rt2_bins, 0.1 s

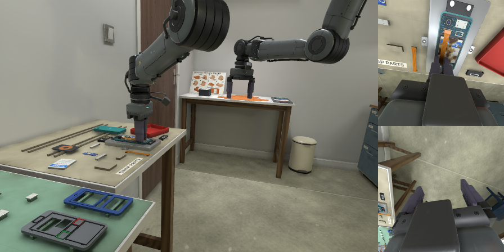R 462 -120 165, 0 0 -100, 0 -100 0, 94. L 285 337 35, 0 0 -100, 86 -51 0, 11. Base. Camera -488 376 268, 94 -26 -24, -25 -97 4

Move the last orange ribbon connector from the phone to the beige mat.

0 128 128 128 128 128 128 0 128 128 129 128 128 128 255 128 128 128
